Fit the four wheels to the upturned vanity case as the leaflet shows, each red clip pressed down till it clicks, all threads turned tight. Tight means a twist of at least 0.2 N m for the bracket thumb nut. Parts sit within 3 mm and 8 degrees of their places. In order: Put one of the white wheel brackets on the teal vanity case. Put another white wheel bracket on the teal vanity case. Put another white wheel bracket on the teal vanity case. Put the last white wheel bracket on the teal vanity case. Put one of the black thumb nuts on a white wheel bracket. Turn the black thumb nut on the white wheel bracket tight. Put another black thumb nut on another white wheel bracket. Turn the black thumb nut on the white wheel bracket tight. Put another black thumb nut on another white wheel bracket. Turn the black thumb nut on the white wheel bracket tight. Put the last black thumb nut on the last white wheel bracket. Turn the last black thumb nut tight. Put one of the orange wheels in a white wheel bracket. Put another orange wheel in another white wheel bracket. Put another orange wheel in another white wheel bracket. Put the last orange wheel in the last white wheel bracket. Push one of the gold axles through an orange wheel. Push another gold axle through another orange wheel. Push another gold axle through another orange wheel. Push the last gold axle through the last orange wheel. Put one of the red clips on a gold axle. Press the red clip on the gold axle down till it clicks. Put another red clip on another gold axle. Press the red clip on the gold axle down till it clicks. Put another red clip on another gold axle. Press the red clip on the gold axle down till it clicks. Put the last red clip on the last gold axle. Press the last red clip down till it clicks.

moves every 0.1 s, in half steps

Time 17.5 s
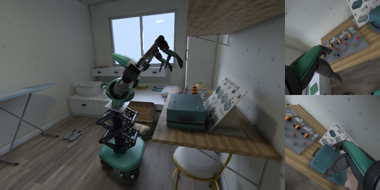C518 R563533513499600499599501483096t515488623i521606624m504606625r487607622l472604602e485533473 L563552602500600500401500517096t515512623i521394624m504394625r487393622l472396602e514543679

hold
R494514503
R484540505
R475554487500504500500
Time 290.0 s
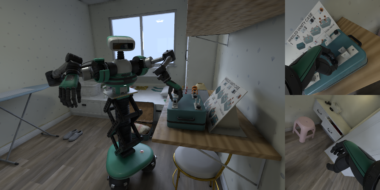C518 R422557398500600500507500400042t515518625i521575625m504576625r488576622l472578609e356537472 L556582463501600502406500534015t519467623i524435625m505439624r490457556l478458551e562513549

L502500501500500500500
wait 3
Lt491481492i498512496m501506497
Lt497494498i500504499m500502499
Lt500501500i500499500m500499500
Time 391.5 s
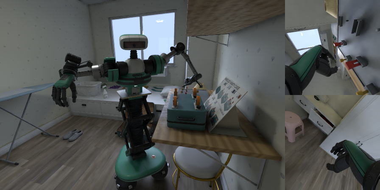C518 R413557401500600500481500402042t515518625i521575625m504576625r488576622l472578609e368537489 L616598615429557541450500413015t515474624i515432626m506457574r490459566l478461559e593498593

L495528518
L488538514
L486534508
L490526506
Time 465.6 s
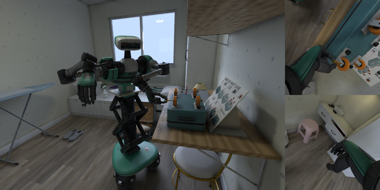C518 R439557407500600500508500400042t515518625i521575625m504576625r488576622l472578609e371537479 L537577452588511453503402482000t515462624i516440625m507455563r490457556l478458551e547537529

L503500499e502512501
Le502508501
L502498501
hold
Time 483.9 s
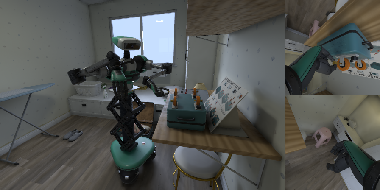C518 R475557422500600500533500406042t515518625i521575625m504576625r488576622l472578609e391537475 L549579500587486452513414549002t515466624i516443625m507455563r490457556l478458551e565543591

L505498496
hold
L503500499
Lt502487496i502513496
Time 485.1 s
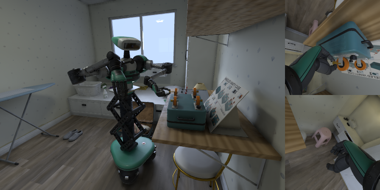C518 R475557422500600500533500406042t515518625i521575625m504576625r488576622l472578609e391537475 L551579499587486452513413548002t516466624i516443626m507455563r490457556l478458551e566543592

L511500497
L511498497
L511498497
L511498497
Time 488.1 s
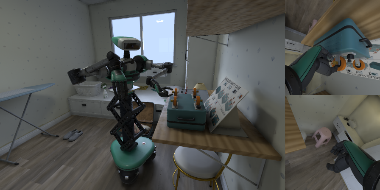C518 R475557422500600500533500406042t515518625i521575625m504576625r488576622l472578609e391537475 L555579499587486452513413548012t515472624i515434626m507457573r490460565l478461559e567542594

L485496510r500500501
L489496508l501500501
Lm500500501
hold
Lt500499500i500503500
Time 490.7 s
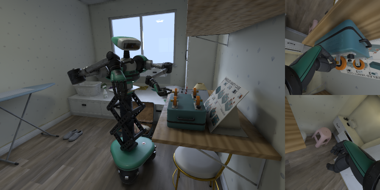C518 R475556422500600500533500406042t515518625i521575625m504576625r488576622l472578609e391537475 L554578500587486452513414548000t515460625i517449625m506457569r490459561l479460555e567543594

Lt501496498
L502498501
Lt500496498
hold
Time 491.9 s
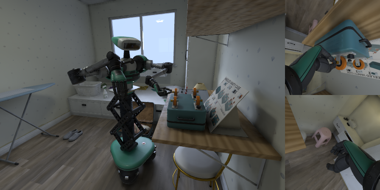C518 R475557422500600500533500406042t515518625i521575625m504576625r488576622l472578609e391537475 L554578500587486452513414548000t515460624i518449626m506457569r490459561l479460555e567543594

L480462507t500499499i500499500
L497440501501500503500t500508500i499490501m500500503r500500502l500500501
L526426498500498509500t500516500i498481500m500500505r500501505l500500502
L551422512499492515500t500517501i498482500m500500505
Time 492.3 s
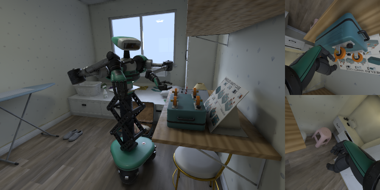C518 R475557422500600500533500406042t515518625i521575625m504576625r488576622l472578609e391537475 L556565500588490453516414549010t515471624i516436626m506457572r490460564l478460557e568538596

L566426529496488523500t500511500m500500502r500500502l500500502
L574442547495486529500i499495500m500500501r500500501
L575462559496484532500t500501500e520482584
L572480569498482533500l501501502
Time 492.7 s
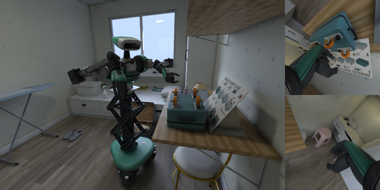C518 R475557422500600500533500406042t515518625i521575625m504576625r488576622l472578609e391537475 L572554511593510464529421553021t515478624i515428626m506457574r490460566l478460558e572533611

L570490572498482533500
L568500576497482535500l500501501
L567506578497482535500
L564512578498482533500
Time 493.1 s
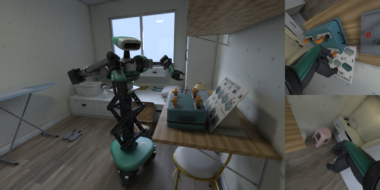C518 R475557422500600500533500406042t515518625i521575625m504576625r488576622l472578609e391537475 L585555526592531474540430559021t515478624i515428626m506457574r490460566l479461560e573534631

L562516579498482533500t500499500
L562520579497482535500
L559522580497482535500
L558524582498484533500e476496569
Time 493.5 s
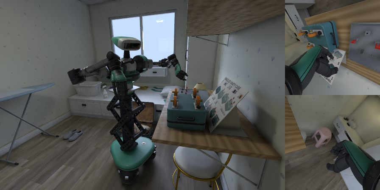C518 R475557422500600500533500406042t515518625i521575625m504576625r488576622l472578609e391537475 L599561546582556486549445567020t515477624i515428626m506457574r490460566l478461560e569535648

L556526581498484533500
L556526581497482535500
L553530582497482535500
L553532582497484535500
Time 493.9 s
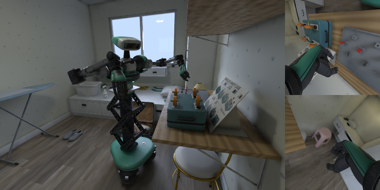C518 R475557422500600500533500406042t515518625i521575625m504576625r488576622l472578609e391537475 L611568565566575494552460575020t515477624i515428626m506457574r490460566l478461560e564535660

L551534582497484535500
L551534582498482533500
L548534583498482533500
L547536585497484535500
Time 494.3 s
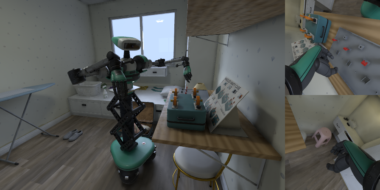C518 R475557422500600500533500406042t515518625i521575625m504576625r488576622l472578609e391537475 L620575581548588498551474582020t515477624i515428626m506457574r490460566l478461560e560536665

L545538584497484535500
L543538585498482533500
L542540587498482533500
L538542589497484535500e513506480
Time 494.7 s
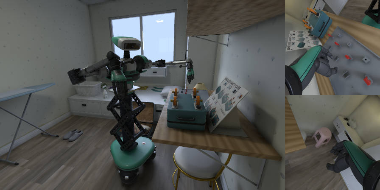C518 R475557422500600500533500406042t515518625i521575625m504576625r488576622l472578609e391537475 L629586602520598500544490589020t515477624i515428626m506457574r490460566l478461560e561538664

L534542589498484533500
L525540591499486527500
L514540592499488522500
L497530576500492513500
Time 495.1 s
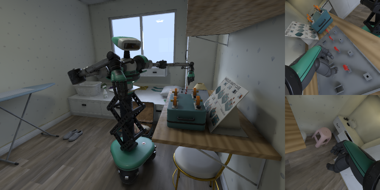C518 R475557422500600500533500406042t515518625i521575625m504576625r488576622l472578609e391537475 L633594622501600500536500593020t515477624i515428626m506457574r490460566l478461560e564540659

L485516553
L486506529
hold
L498500499
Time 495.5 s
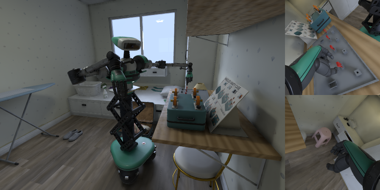C518 R475556422500600500533500406042t515518625i521575625m504576625r488576622l472578609e391537475 L630596627500600500535500594020t515477624i515428626m506457574r490460566l478461560e561540663

hold
hold
hold
hold
L500508500
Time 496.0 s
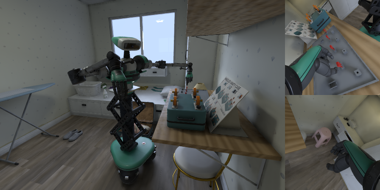C518 R475557422500600500533500406042t515518625i521575625m504576625r488576622l472578609e391537475 L630596627500600500535500594020t515477624i515428626m506457574r490460566l478461560e561540663

L501520498499498502500
L501532498
L500534500
L500530500
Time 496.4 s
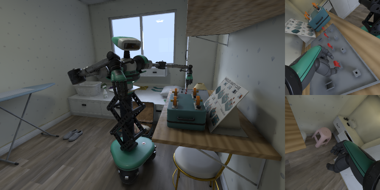C518 R475557422500600500533500406042t515518625i521575625m504576625r488576622l472578609e391537475 L630603627500600500534500594020t515477624i515428626m506457574r490460566l478461560e562542662

L500520500
L500510500
hold
L500500500
Lt500498500i499503500
Lt500496500i499505500
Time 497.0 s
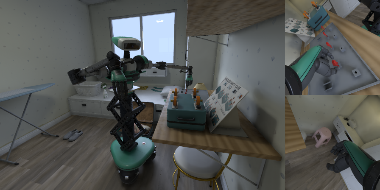C518 R475557422500600500533500406042t515518625i521575625m504576625r488576622l472578609e391537475 L630605627500600500535500594019t515477624i515428626m506457574r490460566l478461560e562543661

Lt500496500i500506500
Lt500496500i501506500
Lt500496500i501506500
Lt500496500i500506500
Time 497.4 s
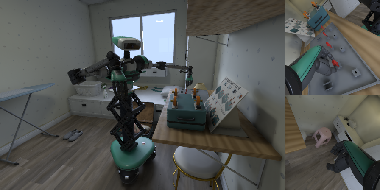C518 R475557422500600500533500406042t515518625i521575625m504576625r488576622l472578609e391537475 L630605627500600500535500594010t515472624i516436626m506457574r490460566l478461560e562543661

Lt500496500i500506500
Lt500501500i500502499
Lt501491497i502511496m500500499r500500499l501500499
Lt502481493i504519492m500500497r500500497l501500497
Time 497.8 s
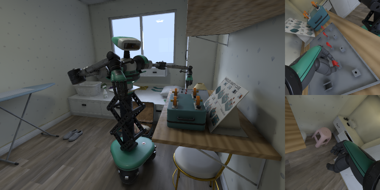C518 R475557422500600500533500406042t515518625i521575625m504576625r488576622l472578609e391537475 L630605627500600500535500594008t515471624i516440625m506457574r490460566l479461560e562543661

Lt503474490i505524489
Li503524490m500500497r500500497l501500497
Lm500500497r500500497l501500497
Lt502476491m500500497
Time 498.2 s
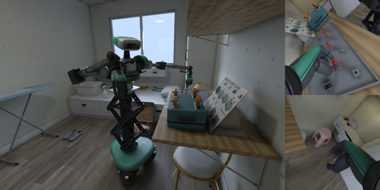C518 R475557422500600500533500406042t515518625i521575625m504576625r488576622l472578609e391537475 L631605627500600500535500594006t515469624i517440625m506457571r491460562l479461556e562543661

Li501525489m500500497r499500497l500500498
L497496501
L496476503m500500497r500499497l500500498
L496454498
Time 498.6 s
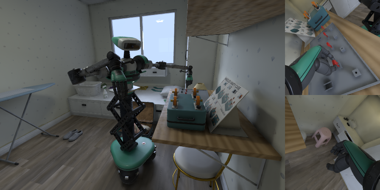C518 R475557422500600500533500406042t515518625i521575625m504576625r488576622l472578609e391537475 L631603627500600500534500594005t516469624i518440626m506456567r490460559l479461553e562543662

L487442477t503477491m500500497r500499498l500499498
L476440453
L468444430503500499500
L463450418m500499499r499499499l500499499e491484513
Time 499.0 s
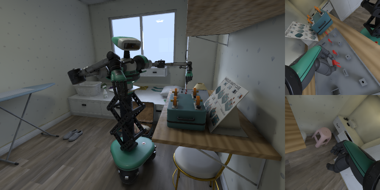C518 R475557422500600500533500406042t515518625i521575625m504576625r488576622l472578609e391537475 L626591617500600500534500594005t515468624i518440626m506457564r490459557l479460552e559539666

L459454412500498500500e496484507
L457456413
L458460411t505477492r500498499l500499500
L459462409497498501500
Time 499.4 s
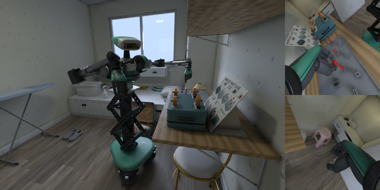C518 R475557422500600500533500406042t515518625i521575625m504576625r488576622l472578609e391536475 L618582601500600501534499594006t515468624i518440626m506456563r490458556l478459551e559537666

L457464408
L457464408500498500500
L457464408500498500500
L457466408e522492464
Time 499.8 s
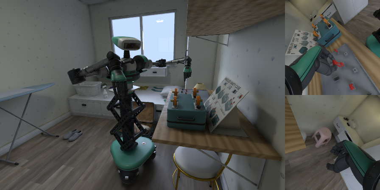C518 R475557422500600500533500406042t515518625i521575625m504576625r488576622l472578609e391536475 L608573578500600501532499595006t516469624i518440626m506456563r490457556l478458551e563537661

L458468406498498499500
L456468405498496499500
L455470407
L455470407
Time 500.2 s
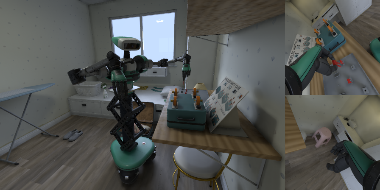C518 R475557422500600500533500406042t515518625i521575625m504576625r488576622l472578609e391537475 L598566557500600500531500595006t516469624i518440626m506456563r490457556l478458551e568536651

L456472405499498502500
L456472405e519486433
L456474405498498499500
L456476405
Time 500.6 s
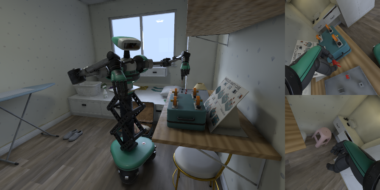C518 R475556422500600500533500406042t515518625i521575625m504576625r488576622l472578609e391536475 L588560536500600500529500596006t516469624i518440626m506456563r490457556l478458551e572533636

L456480405500498500500
L455480403
L455484403498498499500e498482417
L455488403498498499500e491480420
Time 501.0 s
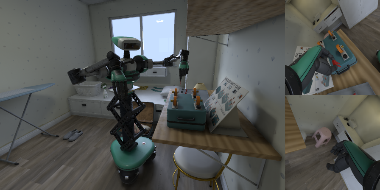C518 R475557422500600500533500406042t515518625i521575625m504576625r488576622l472578609e391537475 L579556515500600501528499596006t516469624i518440626m506456563r490457556l478458551e573531617

L455496407e486486422
L458506413497498501500
L471520436
L484530462
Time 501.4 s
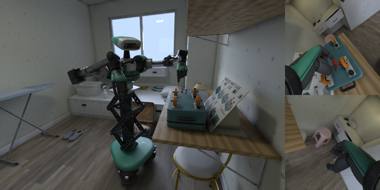C518 R475557422500600500533500406042t515518625i521575625m504576625r488576622l472578609e391537475 L570557498500600500527500596006t516469624i518440626m506456563r490457556l478458551e570529601

L495522484
hold
hold
Lt504476491
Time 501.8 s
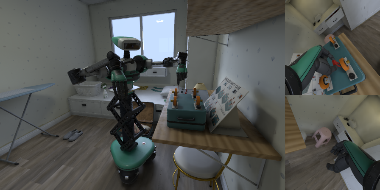C518 R475557422500600500533500406042t515518625i521575625m504576625r488576622l472578609e391537475 L569561495500600500527500596006t516469624i518440626m506456563r490457556l478458551e569530600

hold
hold
hold
L502500501501498503500t504479492i502522490
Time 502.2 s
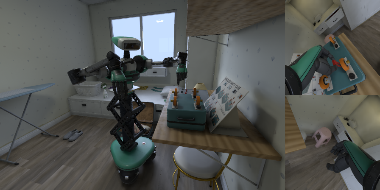C518 R475557422500600500533500406042t515518625i521575625m504576625r488576622l472578609e391537475 L569561495500600500527500596006t517469624i518440626m506456563r490457556l478458551e570530600

L505504498503494511500t504480493i502521492
L509506496503492515500t503481494i502519493
L509508496504494514500t501482494i501518493
L505510498t501483495
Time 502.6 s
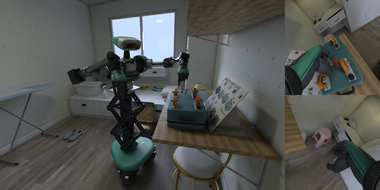C518 R475557422500600500533500406042t515518625i521575625m504576625r488576622l472578609e391537475 L571562494491600502523500597006t518469624i517440626m506456563r490457556l478458551e569532598

L500510500501498503500i502518493
L500510500i503517494
L499510502i503516494
L496510503t500483494
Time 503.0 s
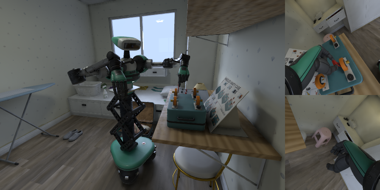C518 R475557422500600500533500406042t515518625i521575625m504576625r488576622l472578609e391537475 L571564494490599502522500598007t518469624i516440626m506456563r490457556l478458551e569533598

L495510502
L495510502
L497510501
L497510501
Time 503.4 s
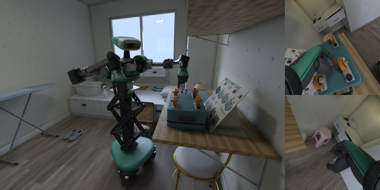C518 R475557422500600500533500406042t515518625i521575625m504576625r488576622l472578609e391537475 L570566494490599502522500598006t518469624i516440626m506456563r490457556l478458551e569534599

L499510502t500484495
L500510500
L500510500
L500512500
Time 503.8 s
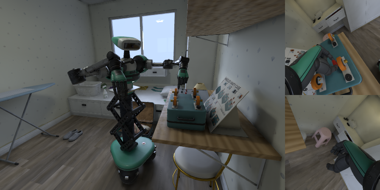C518 R475557422500600500533500406042t515518625i521575625m504576625r488576622l472578609e391537475 L570569494490599502522500598006t517469624i516440626m506456563r490457556l478458551e569535599

L499512502
L499510502
L499508502
L500506500
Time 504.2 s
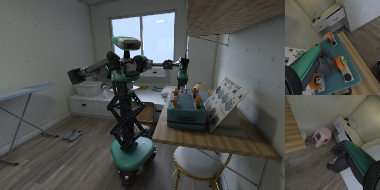C518 R475557422500600500533500406042t515518625i521575625m504576625r488576622l472578609e391537475 L569571495490600502522500598006t517469624i516440626m506456563r490457556l478458551e569537599

hold
hold
L499504502499500497500
L497506501498500495500t501475491i504526489r500500501
